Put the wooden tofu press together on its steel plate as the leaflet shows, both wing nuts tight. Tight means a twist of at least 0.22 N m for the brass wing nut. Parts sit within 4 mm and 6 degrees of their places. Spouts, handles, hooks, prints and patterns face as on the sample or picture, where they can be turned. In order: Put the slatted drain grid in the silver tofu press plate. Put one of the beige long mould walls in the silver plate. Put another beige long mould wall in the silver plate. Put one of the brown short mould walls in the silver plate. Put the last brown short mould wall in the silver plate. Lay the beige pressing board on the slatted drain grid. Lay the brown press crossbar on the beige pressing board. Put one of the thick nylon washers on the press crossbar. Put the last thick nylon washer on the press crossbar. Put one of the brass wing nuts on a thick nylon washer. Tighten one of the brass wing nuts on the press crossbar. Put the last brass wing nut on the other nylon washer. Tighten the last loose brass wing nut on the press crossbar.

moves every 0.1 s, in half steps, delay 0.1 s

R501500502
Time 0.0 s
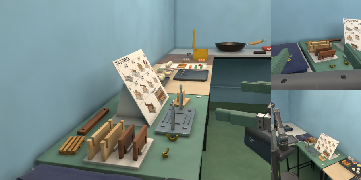C515 R547543373426507566564478574110e610463380

R488504512497504499500
R467510525493510499500
R446518541490516498500
R431522552488520497500
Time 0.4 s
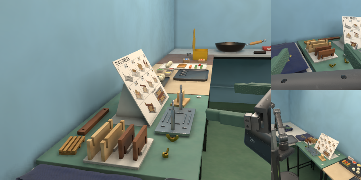C515 R542544377429510570567480571110e607463380

R423526558485522496500
R420528561483522496464
R418528562483522496500
R419528564483524496500
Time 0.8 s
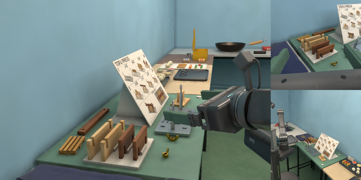C515 R523551391444521580579486559107e590465385

R419530564483524496500
R419530564483522496500
R422530565484522498500
R422530565484522498500
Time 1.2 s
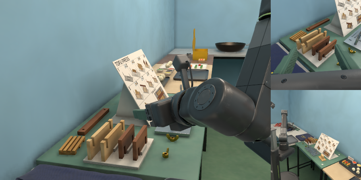C515 R507557403458531585587490547074e579468389

R422530565482520499500
R424528566482520499500
R425530568482520499500
R424530566482520499500
